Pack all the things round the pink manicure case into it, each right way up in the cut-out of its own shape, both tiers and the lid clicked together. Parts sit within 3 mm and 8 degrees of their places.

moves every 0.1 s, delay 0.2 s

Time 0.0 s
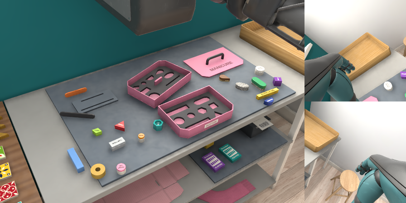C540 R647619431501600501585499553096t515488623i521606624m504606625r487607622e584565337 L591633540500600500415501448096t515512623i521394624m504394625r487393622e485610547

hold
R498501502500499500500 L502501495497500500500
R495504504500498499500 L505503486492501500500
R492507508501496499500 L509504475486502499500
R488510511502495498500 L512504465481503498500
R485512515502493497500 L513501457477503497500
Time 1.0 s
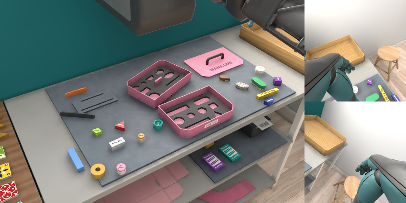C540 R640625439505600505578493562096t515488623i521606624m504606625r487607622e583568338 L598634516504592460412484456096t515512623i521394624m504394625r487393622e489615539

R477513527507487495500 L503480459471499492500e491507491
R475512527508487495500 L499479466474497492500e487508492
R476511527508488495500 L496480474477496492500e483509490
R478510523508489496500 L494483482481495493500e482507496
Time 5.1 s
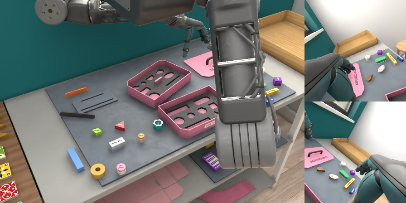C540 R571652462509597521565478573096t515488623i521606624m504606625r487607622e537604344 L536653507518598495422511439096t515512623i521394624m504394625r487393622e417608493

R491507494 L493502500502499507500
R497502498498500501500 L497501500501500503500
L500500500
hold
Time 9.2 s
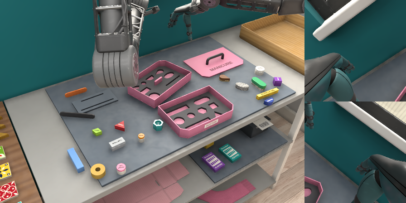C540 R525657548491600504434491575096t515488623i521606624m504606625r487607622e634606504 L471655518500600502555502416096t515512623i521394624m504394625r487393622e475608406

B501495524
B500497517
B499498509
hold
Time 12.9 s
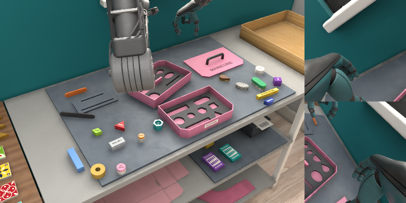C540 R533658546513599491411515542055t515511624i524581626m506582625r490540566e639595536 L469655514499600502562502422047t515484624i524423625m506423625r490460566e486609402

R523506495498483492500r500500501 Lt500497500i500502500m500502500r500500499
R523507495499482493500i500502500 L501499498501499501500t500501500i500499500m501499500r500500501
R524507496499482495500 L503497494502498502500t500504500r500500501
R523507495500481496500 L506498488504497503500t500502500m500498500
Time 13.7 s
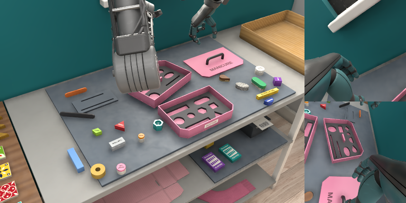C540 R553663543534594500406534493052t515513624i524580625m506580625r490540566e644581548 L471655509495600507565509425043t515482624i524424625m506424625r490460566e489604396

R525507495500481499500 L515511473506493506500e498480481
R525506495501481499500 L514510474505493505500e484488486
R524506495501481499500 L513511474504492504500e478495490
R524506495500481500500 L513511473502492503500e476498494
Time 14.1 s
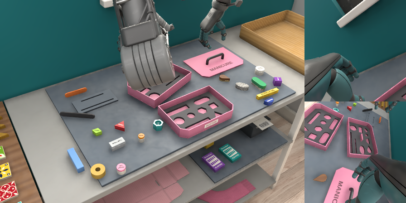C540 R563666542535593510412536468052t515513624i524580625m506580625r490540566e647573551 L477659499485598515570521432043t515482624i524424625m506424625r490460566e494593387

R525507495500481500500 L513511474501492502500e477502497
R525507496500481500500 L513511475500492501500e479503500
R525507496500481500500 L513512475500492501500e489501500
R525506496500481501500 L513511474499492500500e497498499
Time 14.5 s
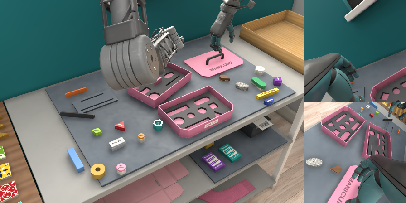C540 R573669540531593521424537446052t515513624i524580625m506580625r490540566e649565553 L482663488479596517576527441043t515482624i524424625m506424625r490460566e484591384

R527506495499481501500 L514511474499492500500e497500500
R527507495498481502500 L513511474499492499500e499500499
R526507496496481502500 L512511475499492499500e497501500
R526506496495481503500 L513511474499492498500e497502501
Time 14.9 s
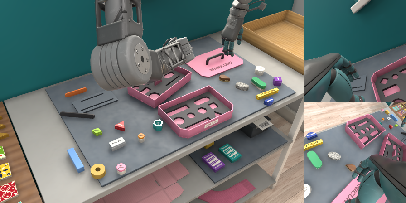C540 R583672538524593528441537428052t515513624i524580625m506580625r490540566e650559554 L487668477477596514582527450043t515482624i524424625m506424625r490460566e481592384

R526506497494482503500 L513511475499492497500e500499500
R526507497493483503500 L512511475497492496500e501498498
R526507497491483503500 L512511474496493494500e495499499
R525507497490483503500 L511511475497493492500e493499499
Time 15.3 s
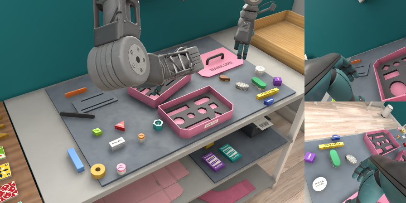C540 R593674537512595527462530413052t515513624i524580625m506580625r490540566e650553555 L492672467478597511588525459043t515482624i524424625m506424625r490460566e480592384

R525507498489484503500 L511512476497493491500e489499499
R524508498489485502500 L511512477496494491500e488500500
R523509499489485502500 L508512480496495491500e490499499
R518510499490487501500 L506511484497496492500
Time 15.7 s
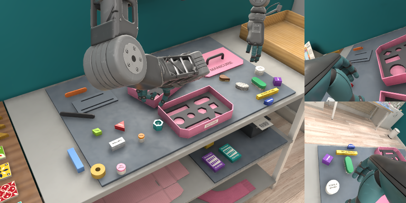C540 R604677535504599516483516403052t515513624i524580625m506580625r490540566e650551556 L498677456487599505594513468043t515482624i524424625m506424625r490460566e477591383

R513510499492490500500 L504510490498497494500
R507508499495494500500 L502508495499498496500
hold
hold
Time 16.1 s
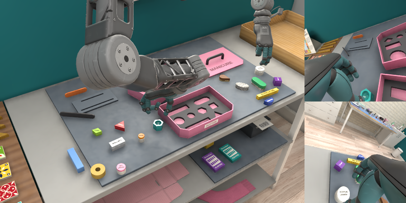C540 R611681534500600502500502400052t515513624i524580625m506580625r490540566e650555555 L501682449498600500596502473043t515482624i524424625m506424625r490460566e475590382

R500500500
hold
R500503501 L500504500500501500500
R500510501 L501511499500504500500
R500517501 L501518499500507500500
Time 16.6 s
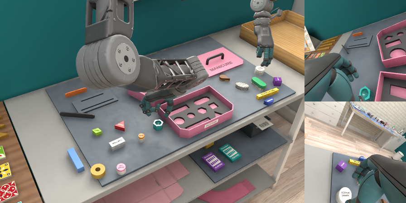C540 R612682534500600501502501400052t515513624i524580625m506580625r490540566e650557554 L501683449500600500597500474043t515482624i524424625m506424625r490460566e475590382

R500522501 L500522499500506500500
R500521501 L500521500500504500500
R500517501 L501517500
R501511500 L501512500
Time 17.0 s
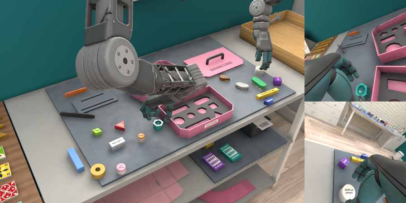C540 R612689535500600500502500400052t515513624i524580625m506580625r490540566e650563553 L501689449500600500595500467043t515482624i524424625m506424625r490460566e474593384

R500506500 L500506500
hold
hold
hold
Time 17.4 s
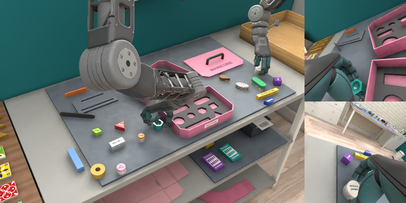C540 R612694535500600500502500400052t515513624i524580625m506580625r490540566e649568551 L501694448500600500594500466043t515482624i524424625m506424625r490460566e475595386

Rt500511500i500489500m500489500 Lt500489500i500510500m500511500
Rt500513500i500488500m500488500 Lt500496500i500501500m500502500
Rt500508500i500492500m501493500 Lt500497500i500503500m500503500
Rt500505499m500498499r500500499 Lt500496500i500505500m500505500
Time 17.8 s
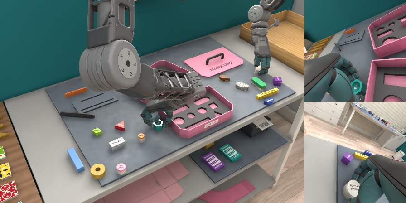C540 R612694535500600501502501400041t515518625i524575625m506574625r490540566e649568551 L501694449500600500594500466033t515477624i524429625m506429625r490460566e475595386

Rt500508498i499497499m500497498r500500497 Lt500496500i500505500m500505500
Rt501512497i499495499m500495498 Lt500496500i500505500m500505500
Rr500500497 Lt500496499i500501499m500501499
Rt501512498i500494499m500493499r500500497 Lt501491498i499503499m500503498r500500498
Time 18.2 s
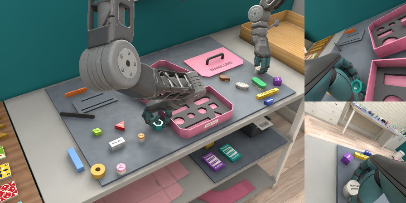C540 R612694535500600501502501400032t515523624i523571625m506571625r490540564e649568551 L501694449500600500594500466029t515476625i524432626m506432626r490460566e475595386

Rt501511498i500493499 Lt501486496i499505498m500505497r500500497
Rr500500497 Lt501487497i499506499m500506498r500500497
Li499507499m500507498r500500497
R500499500r500501497 L500499500r500500497
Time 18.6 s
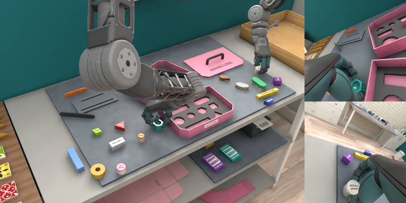C540 R612694535500600501502501400031t515524624i524570625m506570625r490540561e649568551 L501694448500600500594500466027t515474624i523432625m506432625r490460564e475595386

R500497500 L500497500r500500497
R501494500 L500494500
R501492500r500501498 L500492500r500499497
R500491500 L500491500
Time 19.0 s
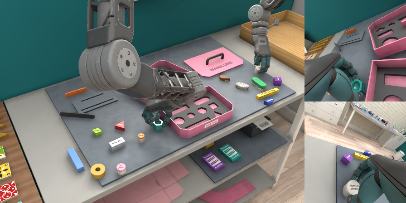C540 R612693535500600501502501400031t515524624i524570626m506570625r490541558e649567551 L501694448500600500594500466027t515474624i523432626m506433625r490460560e475595386

R499493500 L500492500
R500496500r500501499 Lr500499498
hold
hold
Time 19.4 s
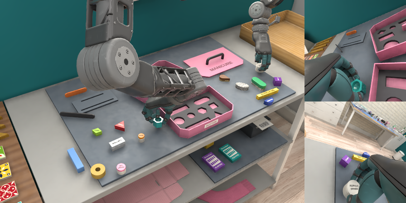C540 R612690535500600501502501400031t515524624i524570626m506570625r490542556e649564552 L501690449500600500594500466027t515474624i523432626m506433625r490459558e474593384

hold
L501487500500503500500
L505475502500508500500
L519471509500514500500e493495497
L535477517501518499500
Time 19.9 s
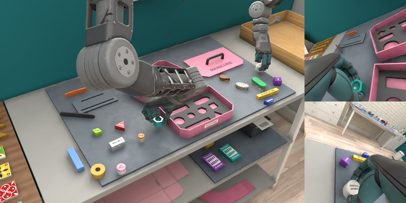C540 R612690535500600501502501400031t515524624i524570626m506570625r490543555e650564552 L502689449500600500594500465027t515474624i523432626m506433625r490458556e474592384

L547490524501521499500
L551504525501522499500
L552513526501523500500
L551515525501523499500
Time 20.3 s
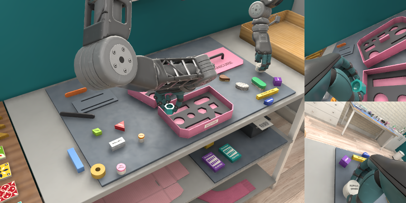C540 R612690535500600501502501400031t515524624i524570626m506570625r490543555e649564552 L514680454500600500583500444027t515474624i523432626m506433625r490458556e474593384

Rt502512498 L546515522501520499500
L538514519500516499500
L527514513500511499500
L517513509500507499500
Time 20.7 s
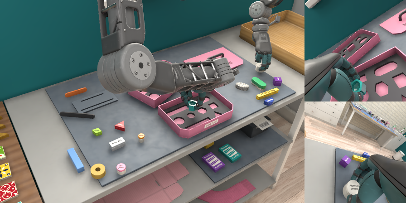C540 R612690535500600501502501400031t515523624i524570626m506570625r490543555e649564552 L534685464501600501562501421027t515474624i523432626m506433625r490458556e484601393

L508508503500504499500
L502503501
hold
hold
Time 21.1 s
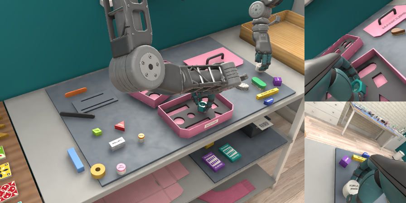C540 R612690535500600501502501400031t516523624i524570626m506570625r490543555e649564552 L542690468501600501552500414027t515474624i523432626m506433625r490458556e488605398

L500501500
L500503500500500499500
L500504500e497503503
L499505500
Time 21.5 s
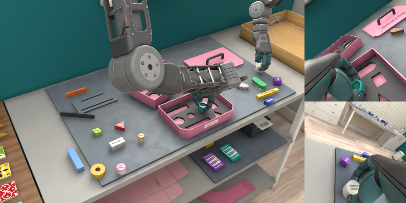C540 R612690535500600501502501400031t516523625i524570626m506570625r490543555e649564552 L542691468502600501552500414027t515474624i523432626m506433625r490458556e488605398

L500506499
L500506499t500487497i500506498m500505499r500499500
L500504500
hold
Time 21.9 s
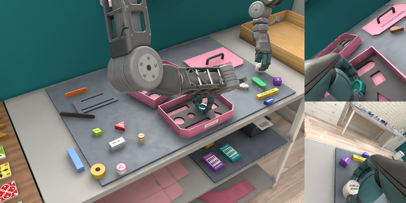C540 R612690535500600501502501400031t516523625i524570626m506570625r490543555e649564552 L542693468503600501552499414027t515474624i523432626m506433625r490458556e487606399

hold
Lt500491498i500505499m499505499
Lt500497500i500502500m500502500
Lt500501500i500499500m500499500
Lt500503500i500497500m500496500
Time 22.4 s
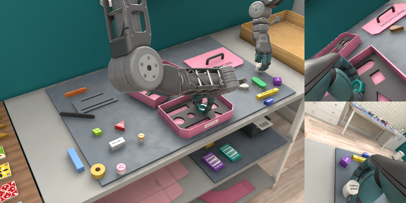C540 R612690535500600501502501400031t516523625i524570626m506570625r490543555e649564552 L542694468503600501552499414027t515474624i524433625m506432626r490457556e487606399

Lt500503500i500496500m500496500
Lm500497500
Lm500498500r500501502
hold
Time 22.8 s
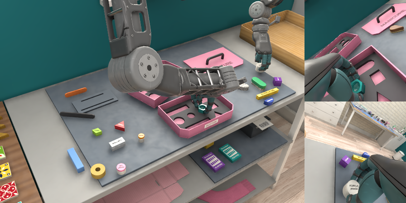C540 R612690535500600501502501400031t516523625i524570626m506570625r490543555e649564552 L542694468503600501552499414033t514477625i524430625m506429626r490457556e487606399

Lr500501502
L500498500
L500496500
L500491500r500501503
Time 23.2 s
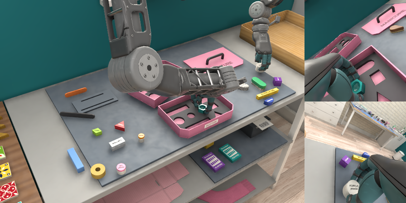C540 R612690535500600501502501400031t516523625i524570626m506570625r490543555e649564552 L542694468503600501552499414036t514478625i524428625m506427626r490458558e487606399

L500487499r500501505
L500485499r500501505
L500486499r500501504
L500491500t501500500r500500503
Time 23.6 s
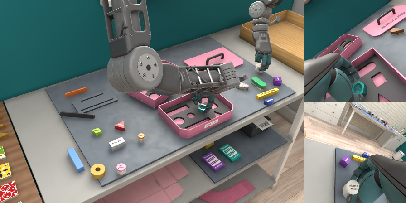C540 R612690535500600501502501400031t516523625i524570626m506570625r490543555e649564552 L542690468503600501552499414036t514478625i524428625m506427626r490459561e487605398

L500496500i499499500r500500502
hold
hold
R496487497 L487495496500499500500t500505500i500495500m500495500
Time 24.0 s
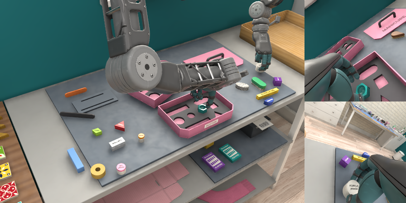C540 R612690535500600501502501400031t516523625i524570626m506570625r490543555e649564552 L542686468503600501551499414036t515479625i524428625m506427626r490460566e486604396

R490475491 L472490492t500507500i500493500m500493500
R474474479 L455491487500498501500
R460482466 L446495484500497501500t500504500
R451491458 L440497482500497501500e452483487
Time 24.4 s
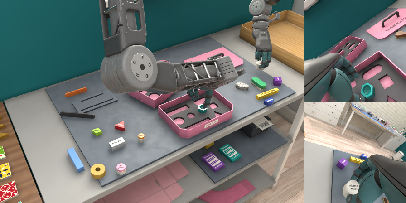C540 R611685534500600501502501400031t516523625i524570626m506570625r490543555e650560554 L537684467503600501552499415044t515482625i523423625m506423626r490460566e482602393

R449497457 L439498483500497501500e450481490
R449499457 L440499484500497501500e452479493
R449500457500499499500 L441499483500497501500e454476495
R449500457 L441499482499496501500e454473497
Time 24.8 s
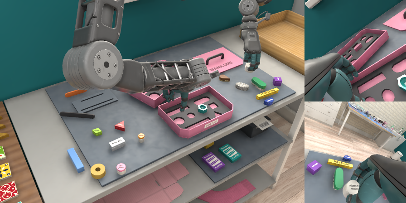C540 R593680518500600501502501400031t516523625i524570626m506570625r490543555e649568551 L514682460502600501555500417051t515486625i523421625m506420626r490460566e463595388

R448500457499500500500 L440499483499496501500
R449500457 L441500484500497501500
R450500457 L444501484500498501500
R450500457 L454505486500498501500
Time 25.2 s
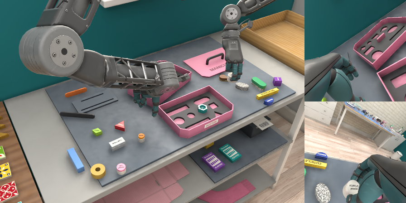C540 R572680500501600500503500400031t516523625i524570626m506570625r490543555e642588542 L490682453501600500559500420051t515486625i523421625m506420626r490460566e444584386

R450500457 L467508490
R450500457 L484507495500499500500
R450500457
R450501457 L499500500
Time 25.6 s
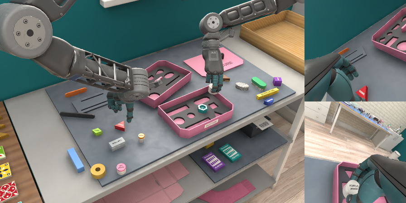C540 R551680482501600500502500400031t516523625i524570626m506570625r490543555e628607531 L471683448500600501561500421051t515486625i523421625m506420626r490460566e431575388

R451503458e451523466
R456510463e454517469
R464517469499500500500t500512497e460512475
R479522482e473506485
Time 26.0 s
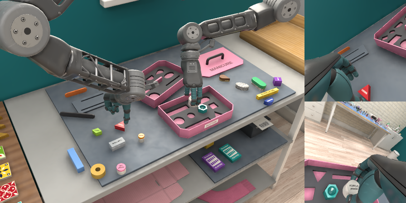C540 R531681465502600499502499400031t516523625i524570626m506570625r490543555e608619518 L469684448500600501562500421051t515486625i523421625m506420626r490460566e431575389

R490521492500500500500
R498514499
hold
hold
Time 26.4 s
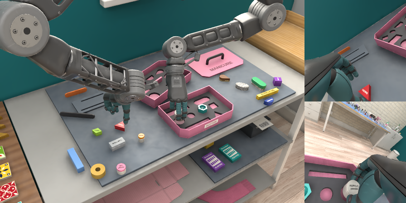C540 R520689456502600499502499400031t515523624i524570626m506570625r490543555e596622510 L469684447500600501562500421051t515486625i523421625m506420626r490460566e431574389

R500500500
L500502500
L502513499
R500501499 L503523498499500500500
